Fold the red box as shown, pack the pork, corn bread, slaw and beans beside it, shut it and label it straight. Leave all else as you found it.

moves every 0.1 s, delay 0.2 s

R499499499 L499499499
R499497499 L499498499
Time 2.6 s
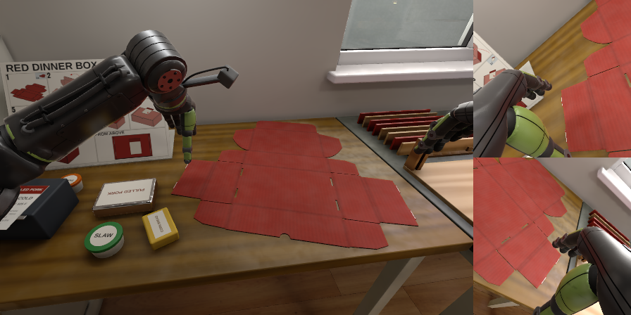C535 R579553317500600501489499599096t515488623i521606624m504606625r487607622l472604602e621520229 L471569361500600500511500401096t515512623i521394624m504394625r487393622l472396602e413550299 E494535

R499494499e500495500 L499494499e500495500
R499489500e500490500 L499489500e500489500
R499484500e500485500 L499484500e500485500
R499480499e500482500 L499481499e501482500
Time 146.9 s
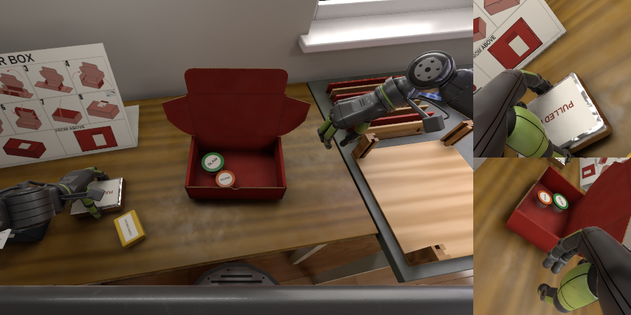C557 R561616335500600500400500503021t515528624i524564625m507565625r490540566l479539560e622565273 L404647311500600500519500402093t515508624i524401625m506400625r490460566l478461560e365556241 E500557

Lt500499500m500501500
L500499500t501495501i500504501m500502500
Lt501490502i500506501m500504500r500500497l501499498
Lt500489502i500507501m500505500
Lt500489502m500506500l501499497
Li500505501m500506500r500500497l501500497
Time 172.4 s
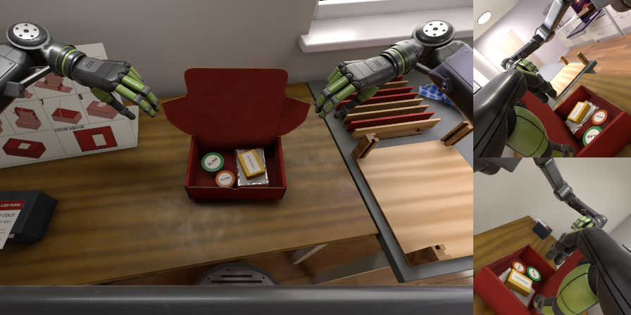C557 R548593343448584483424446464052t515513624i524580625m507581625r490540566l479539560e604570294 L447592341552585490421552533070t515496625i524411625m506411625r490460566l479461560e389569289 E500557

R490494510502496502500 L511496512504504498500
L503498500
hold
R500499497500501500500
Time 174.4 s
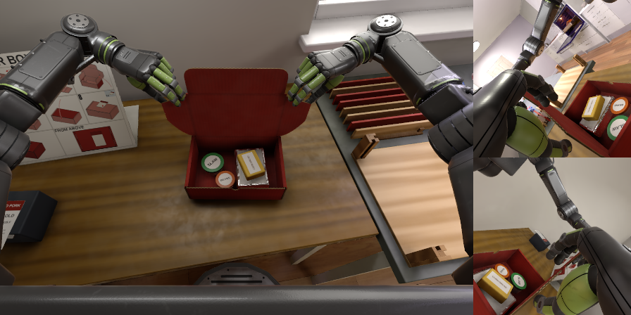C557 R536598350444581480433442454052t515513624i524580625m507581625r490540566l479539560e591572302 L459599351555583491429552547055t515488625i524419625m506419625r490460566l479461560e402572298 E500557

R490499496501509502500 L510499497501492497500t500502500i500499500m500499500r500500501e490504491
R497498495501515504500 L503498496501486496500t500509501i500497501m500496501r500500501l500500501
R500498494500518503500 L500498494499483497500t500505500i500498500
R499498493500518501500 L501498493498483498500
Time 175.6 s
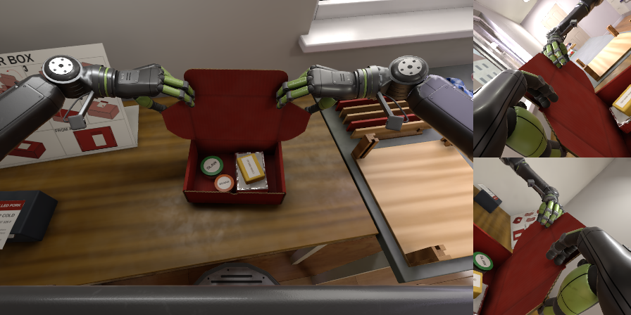C557 R530598346442579521420440501053t512512625i524580625m507580625r490540566l479539560e617576275 L465599347558579521420560499053t513488624i524420625m507421625r490460566l478461560e381576275 E500557

R494500492506515503500t506503500 L505499492505485496500m499498500
R493500492507513503500 L506500491506486496500t505496500
R490500489511508504500t506504500m499502500 L510500489512492497500t505496500
R486501486516502503500 L514501486517498497500
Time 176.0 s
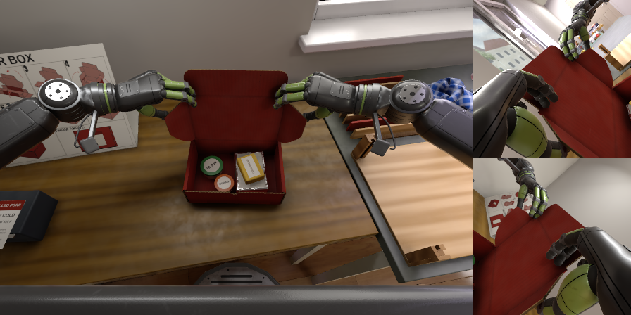C557 R528598344446574540424437513053t514512624i524580625m506579625r490540566l479539560e622576267 L466599345555574540424564487054t514489624i524420625m506420625r490460566l478461560e376576266 E500557

R483502487518498502500t504506500m500501500 L516501486518502498500t504494500
R484502490517496501500m501500500 L515502489516504499500m500501500
R498501496511496501500e495516493 L502501497510504499500t503494500e505514494
R513499502t502505500e500505493 L487499503504502499500t502494500m501501500
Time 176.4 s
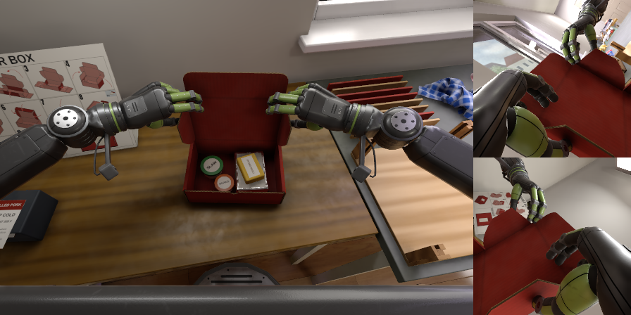C557 R523598340444561556425433497053t517512624i524580625m506581625r490540566l479539560e620584262 L472599341557561556426567503054t517488624i524420625m506419625r490460566l478461560e377585261 E500557

R520492505t501504500 L480492505t500496500
R521485504500500500500t499503500 L478485504
R525477502 L475477502t499498500e494492493
R527474500t497499500 L473474500t498501500e494493491
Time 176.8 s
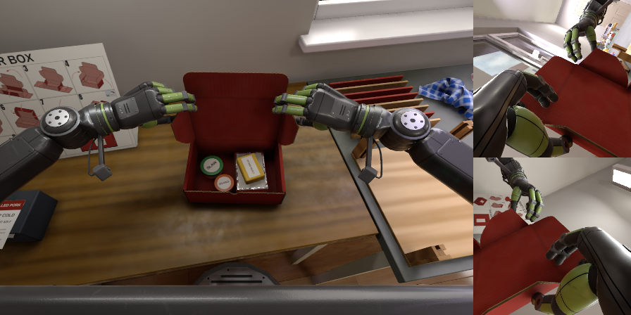C557 R530595341442558557426433494049t518516625i524580625m506581625r490540566l479539560e622583258 L465595342558558557426567507049t518484624i524420625m507420625r490460566l478461560e376584258 E500557

R518483499t498497500 L482483499t497503500
R506494499t498497500
Lt499503500
hold
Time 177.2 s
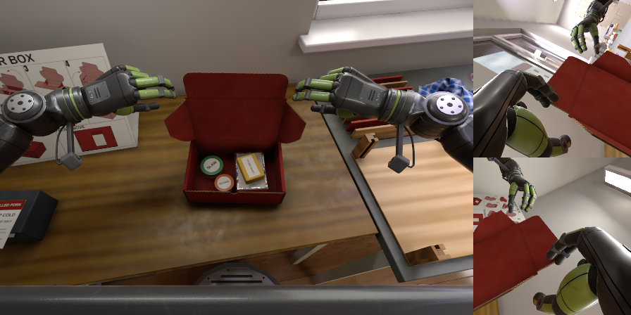C557 R538588342442559557426433493051t516515625i524580625m506581625r490540566l479539560e625578256 L457588343558558557426567507050t515485624i524420625m507420625r490460566l478461560e374581255 E500557

Lt500501500
Rt500499500
hold
L499499497
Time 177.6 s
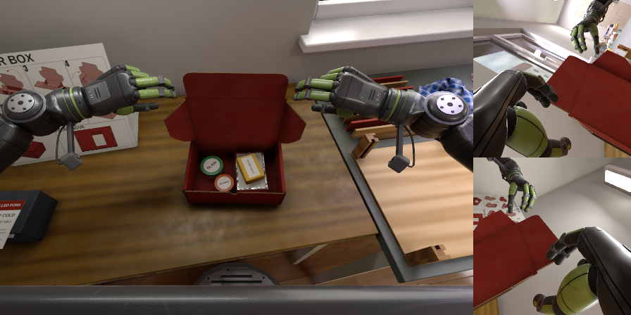C557 R537588342442559557426433494052t515514625i524580625m506581625r490540566l479539560e625578256 L457589343558558557426567507052t515487624i524420625m507420625r490460566l478461560e374581255 E500557

hold
hold
hold
R506501499496504503500t500488500i500511500m500511500e499506493 L506482503500497495500t500508500i500492500m500492500
R512503499491508506500e500507487 L512465506500495489500e507511506
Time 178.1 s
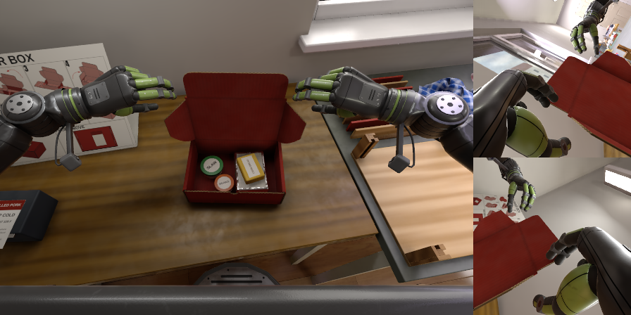C557 R537588342442559557426433494052t515513625i524580625m506581625r490540566l479539560e625578256 L457589342558558557426567507052t515487624i524420625m507420625r490460566l478461560e374581255 E500557

R514503499489510508500e502505485 L514458506500494486500t500507500i500493500e509513508
R514503499489510508500e502503485 L514460506500494485500e509512509
R514503499489509508500i500501500e502502486 L514459507500494485500e510510512
R513503499490509507500e502501486 L515461507500494486500
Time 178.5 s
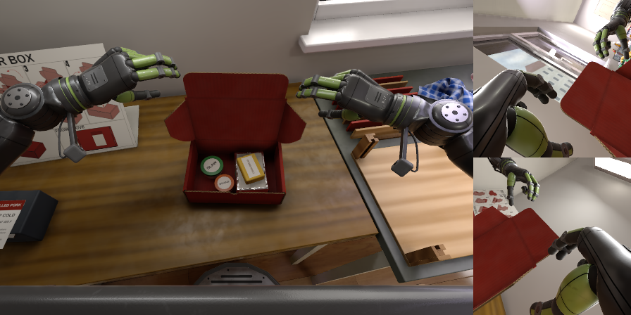C557 R542589342443561556433427511074t515502625i524591625m506591625r490540566l479539560e625581250 L462575345563549561438578502067t515494624i524412625m507412625r490460566l478461560e377585258 E500557

R512504499490510507500e502500487 L518468507500494486500
R510504499489510508500e502500488 L523476506500494485500
R503503499490509507500e501499494 L528486506500494485500
R495502499492507505500 L532494506500494486500
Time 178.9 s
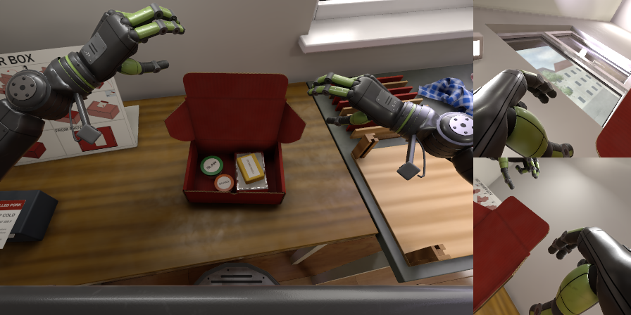C557 R548592342444563554444423532075t515501625i524592625m506591625r490540566l479539560e626581244 L469559349566535567456590496068t515495624i524412625m507412625r490460566l478461560e381588265 E500557

R494500499496504503500 L534498507500493486500
L534499507500493485500
L534500506500494485500
L532501505500494487500
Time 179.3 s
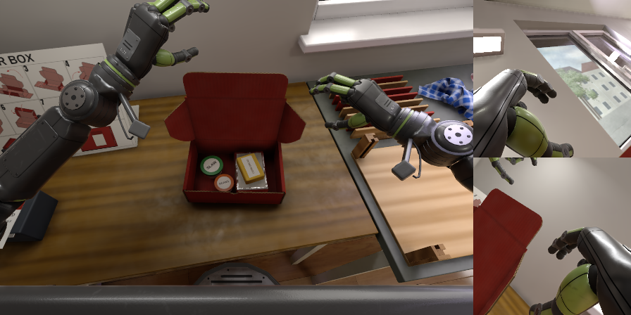C557 R547592342444564552453423544075t515501625i524592625m506591625r490540566l479539560e627580244 L484556353565521573477597493068t515495624i524412625m507412625r490460566l478461560e395600273 E500557

L520511503501496492500
L506521498
L497521484502500497500
L495516470504500496500e550537446
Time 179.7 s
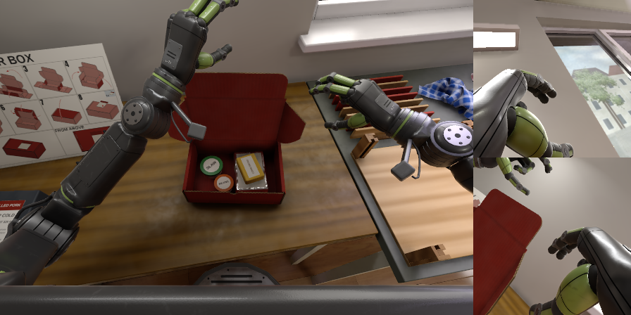C557 R547593342444564552453423544075t515501625i524592625m506591625r490540566l479539560e626580244 L495560355563510577493599492068t515495624i524412625m507412625r490460566l478461560e415615270 E500557

L496514464505500496500e551529442
L497514464505500496500e547519444
L498518469503500497500t500508500e536511449
L498521474501500499500t500513500
